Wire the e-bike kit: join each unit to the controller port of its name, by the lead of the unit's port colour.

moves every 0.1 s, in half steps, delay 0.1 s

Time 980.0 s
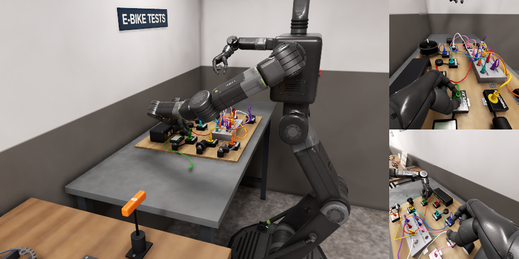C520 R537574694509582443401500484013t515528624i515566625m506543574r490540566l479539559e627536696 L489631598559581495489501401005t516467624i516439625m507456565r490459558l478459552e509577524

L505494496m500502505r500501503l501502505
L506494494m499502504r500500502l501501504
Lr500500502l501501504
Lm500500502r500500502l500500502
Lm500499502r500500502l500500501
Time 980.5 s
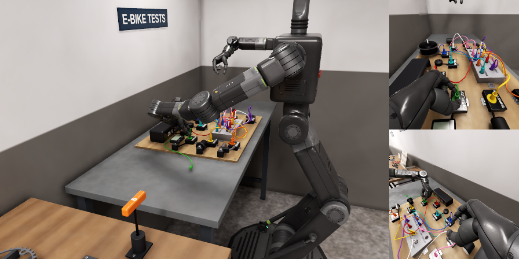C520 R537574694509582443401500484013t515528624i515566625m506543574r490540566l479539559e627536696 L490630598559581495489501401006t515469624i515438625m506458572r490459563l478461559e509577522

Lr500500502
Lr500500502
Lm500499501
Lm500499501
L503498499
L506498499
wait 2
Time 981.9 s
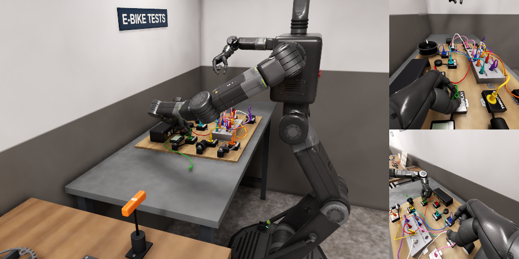C520 R537574694509582443401500484013t515528624i515566625m506543574r490540566l479539559e627536696 L490630598559581495489502401003t515467624i516441626m506456574r490459566l478461559e509577522

Lt501486495i502515494m500500498r500500499l501500499
Lt503473488i505527486m500500497r500500497l501500497
Lt504466483i507533481m500500497
Lm500500497r500500497l501500497
Lt504466483m500500497r500500497l501499497
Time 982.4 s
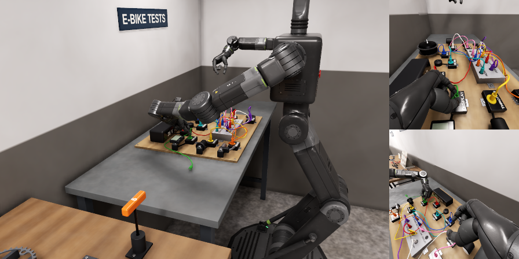C520 R537574694509582443401500484013t515528624i515566625m506543574r490540566l479539559e627536696 L490630598559581495489502401000t515465624i516444625m506456571r490459563l479461557e509577522

Lm500500497
Li507533481m500500497r500499497l500500498
Lm500500497l500500498
hold
Lm500500497r500499497l500499498
hold
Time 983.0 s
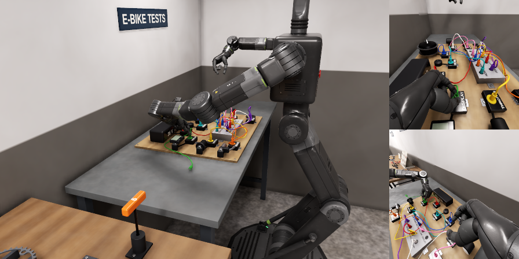C520 R537574694509582443401500484013t515528624i515566625m506543574r490540566l479539559e627536696 L490630598559581495489502401000t515464624i516444625m507456566r490458558l479460552e509577522

hold
L499500497t505467483m500499498r500499499l500499499
L497502498
L498506496
L500510493
L501514491
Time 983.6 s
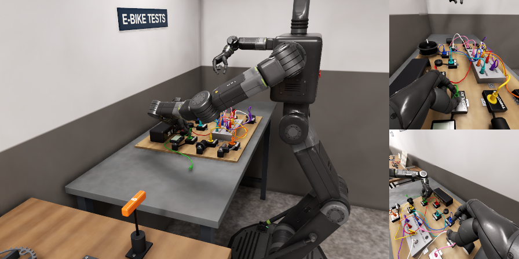C520 R537574694509582443401499484013t515528624i515566625m506543574r490540566l479539559e627536696 L490631598559581495489502401000t516464624i516443625m507455563r490457556l478459551e509577523

L501516491
L501516491
hold
hold
L501520491
L502528489
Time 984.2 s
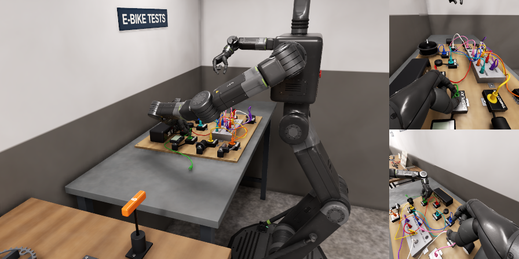C520 R537574694509582443401499484013t515528624i515566625m506543574r490540566l479539559e627536696 L490631598559580496489503401000t517464624i516443625m507455563r490457556l478459551e509577524

L503532488
L501536487
hold
hold
hold
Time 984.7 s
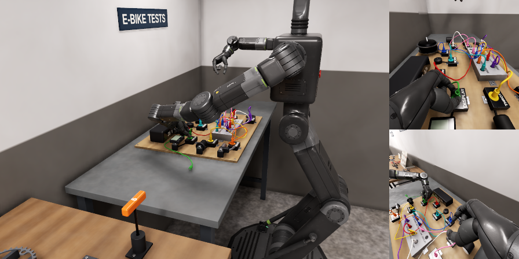C520 R537574694509582443401500484013t515528624i515566625m506543574r490540566l479539559e627536696 L490635598559580496489503401000t518463623i516443625m507455563r490457556l478459551e510578525

hold
hold
hold
hold
hold
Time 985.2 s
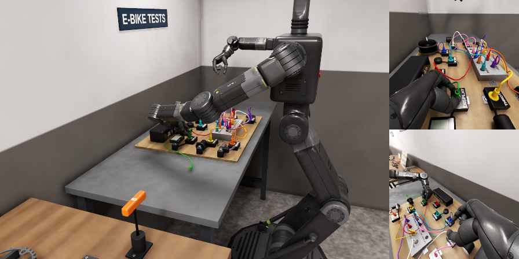C520 R537574694509582443401499484013t515528624i515566625m506543574r490540566l479539559e627536696 L490635598559581496489503401000t518463623i516442625m507455563r490457556l478459551e510578525

hold
L502506494
L500500500
L500500500
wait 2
L501498498500500500500
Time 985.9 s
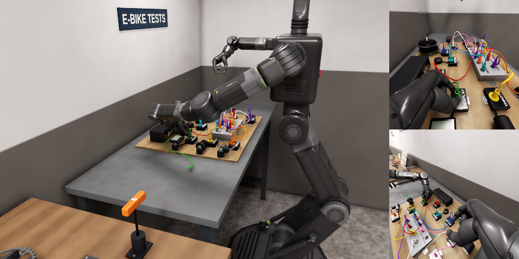C520 R537574694509582443401500484013t515528624i515566625m506543574r490540566l479539559e627536696 L490634598559581495489502401000t518463623i516443625m507455563r490457556l478459551e510578525

hold
hold
hold
Lt502473488i506530485
Lt500488496i502513495
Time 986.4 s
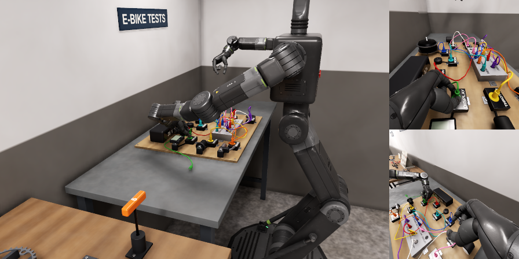C520 R537574694509582443401500484013t515528624i515566625m506543574r490540566l479539559e627536696 L490634598559580495489502401000t518463623i516442625m507455563r490457556l478459551e510578525

L500502496t500501500i500499500
Lt500501500
Lt500502500i500499500
L501500498t500502500i500499500
Lt500504500i500497500m500500501
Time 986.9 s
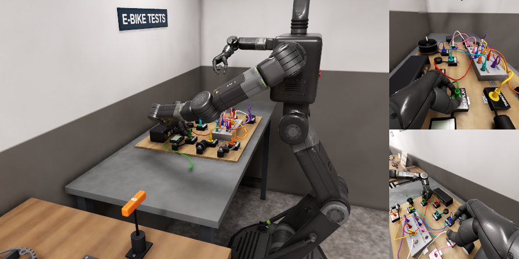C520 R537574694509582443401500484013t515528624i515566625m506543574r490540566l479539559e627536696 L490635598559580495489502401004t518466624i516439626m507455563r490457556l478459551e510578525

Lt498507500i499493499m500500502r500502503l500501503
Li499494500m500501507r500502507l501503504
Lt498504501m500501504r500502506l501502506
Lm500501507r500500502l500501503
Lm500500505r500500502l500501502
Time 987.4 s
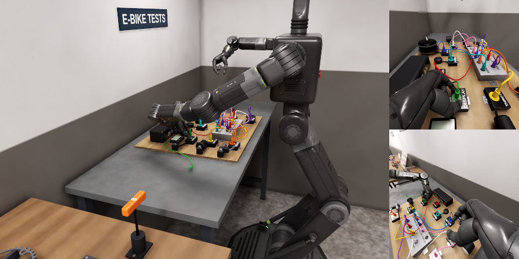C520 R537574694509582443401500484013t515528624i515566625m506543574r490540566l479539559e627536696 L490635598559580495489502401014t516473624i515432626m507456569r490460562l479461556e510578526

Lt499500500i500501500m499500505r500500502l500500502
hold
Lr500500502
Lm500500501r500500502l501500502
hold
L502494497500492504500l500500501
L503490495499482509500
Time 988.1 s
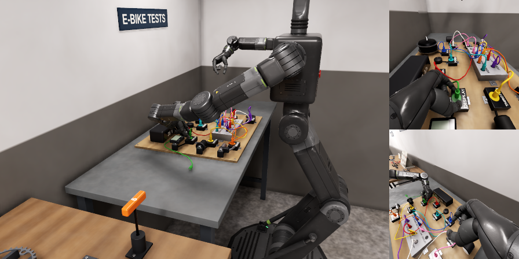C520 R537574694509582443401500484013t515528624i515566625m506543574r490540566l479539559e627536696 L490635598559581496490502400013t515473624i515433626m506457574r490460566l479462559e510578524

L505488492500474514500
L505486492501468517500
L504484493500462519500
L506482494497456519500
L506482494495454518500
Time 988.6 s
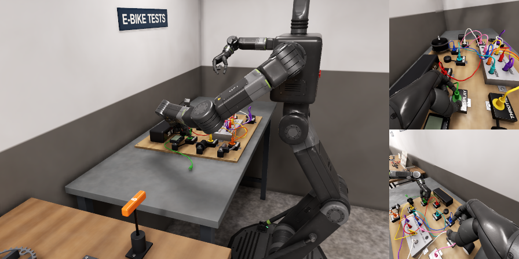C520 R537574694509582443401499484013t515528624i515566625m506543574r490540566l479539559e627536696 L490631597544589510522501402013t515473624i515433626m506457574r490460566l479461559e511582504

L508484495496452517500
L506486494496452514500
L508488495495452511500
L505488496494452510500
L507490497495450508500
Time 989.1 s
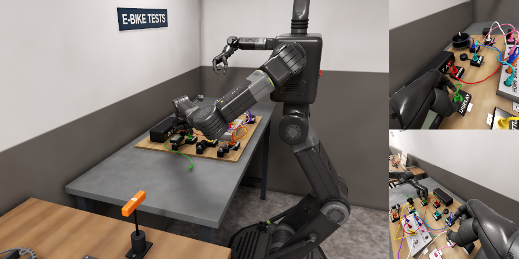C520 R537574694509582443401500484013t515528624i515566625m506543574r490540566l479539559e627536696 L491629597529594520555501416013t515473624i515433626m506457574r490460566l479461559e513582492

L504492498495450508500
L504492498496448507500
L502492497494452506500
L502494497495458504500
L501496498496466502500e510516518
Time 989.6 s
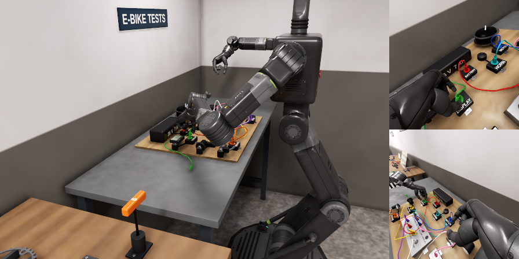C520 R537574694509582443401500484013t515528624i515566625m506543574r490540566l479539559e627536696 L491628597515596524583501444013t515473624i515433626m506457574r490460566l479461559e518588493

L501496498499472502500
L501496498499482502500
hold
hold
hold
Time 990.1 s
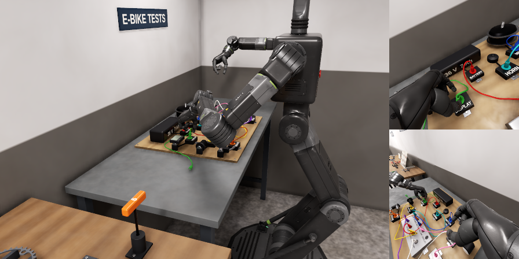C520 R537574694509582443401500484013t515528624i515566625m506543574r490540566l479539559e627536696 L491627597511596525590501456013t515473624i515433626m506457574r490460566l479461559e519590495

hold
hold
hold
L502498497
L504496498
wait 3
Lt500497500i500504500
Lt500495500i500506500
Lt500495500i501507500
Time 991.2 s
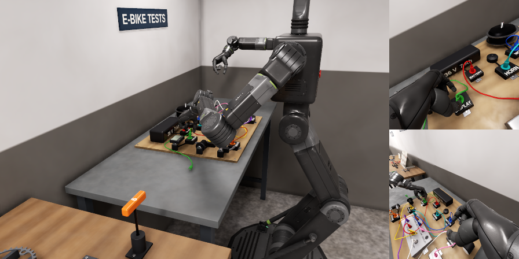C520 R537574694509582443401500484013t515528624i515566625m506543574r490540566l479539559e627536696 L491627597511596525590501456011t515472624i515435626m506457574r490460566l479461559e519590495

L502498497t500496500i501507500
Lt500496500i501506500
Lt500496500
Lt500496500
Lt500498499i500504498
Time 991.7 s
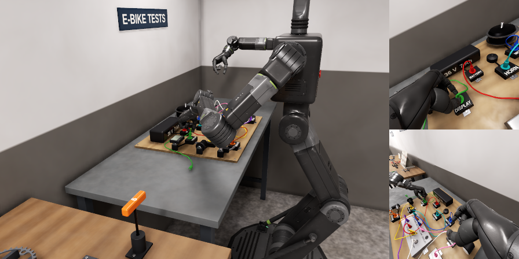C520 R537574694509582443401500484013t515528624i515566625m506543574r490540566l479539559e627536696 L492627597511596525590502456000t515465624i516443626m506457574r490460566l479461559e520590495

Lt500498500i500500499
hold
L501498498t500497499i501504499
Lt500492497i501510497m500500497r500500498l501499498
Lt501487495i502515495r500500497
